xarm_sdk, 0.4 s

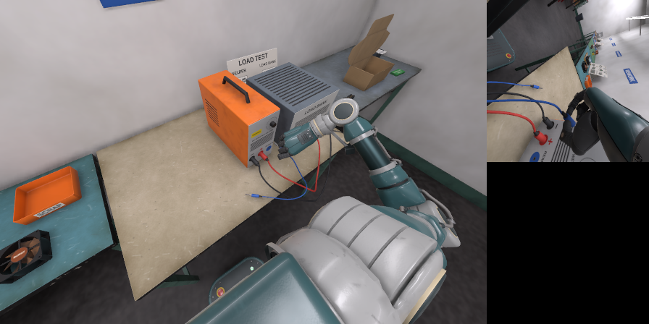R 355 -367 206, 51 6 -86, -11 99 0, 2, tips 17 34 106, 19 57 108, 6 45 63, -10 43 56, -22 41 51. Base. Head -32 55. Camera 112 -44 678, 49 -30 -82, -53 -85 0
arm.set_servo_cartesian([355.3, -366.8, 206.0, 179.8, 30.7, -173.7])
arm.set_gripper_position(20)
arm.move_thumb(16.9, 33.8, 106.3)
arm.move_index(19.5, 57.3, 108.0)
arm.move_middle(6.5, 44.9, 62.7)
arm.move_ring(-9.9, 42.8, 55.9)
arm.move_little(-21.8, 41.4, 51.2)
base.move(0.0, 0.0, 0.0)
head.move(-32.2, 54.7)

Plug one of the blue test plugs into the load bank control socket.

arm.set_servo_cartesian([395.2, -444.4, 153.8, 179.8, 30.7, -174.0])
arm.set_gripper_position(0)
arm.move_thumb(17.6, 40.1, 102.8)
arm.move_index(19.8, 50.3, 104.0)
arm.move_ring(-10.0, 42.9, 55.5)
arm.move_little(-21.4, 41.2, 51.1)
